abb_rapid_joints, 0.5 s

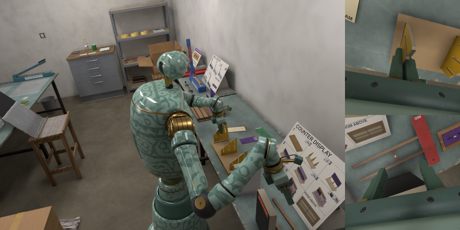R joints 1 59 29 122 105 -140 71, 381 -526 203, 30 -26 -92, -21 -96 21, 60. L joints 48 35 -59 127 104 -139 126, 367 141 76, 10 0 -99, 1 -100 0, 3. Torso joints 339. Base. Camera -50 -1082 933, 9 87 -48, 98 -17 -13
T_ROB_R: MoveAbsJ [1.1,59.4,28.9,122.0,104.7,-139.5,71.4], vmax, fine, tool0;
T_ROB_R: g_MoveTo 60.0;
T_ROB_L: MoveAbsJ [47.7,35.4,-59.0,127.4,103.9,-138.8,126.5], vmax, fine, tool0;
T_ROB_L: g_MoveTo 3.4;
Set_torso [339.3];
Set_base [0.0,0.0,0.0];

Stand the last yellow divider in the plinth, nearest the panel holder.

T_ROB_L: MoveAbsJ [45.6,34.7,-58.9,125.9,101.1,-137.7,124.3], vmax, fine, tool0;
T_ROB_L: g_MoveTo 0.4;
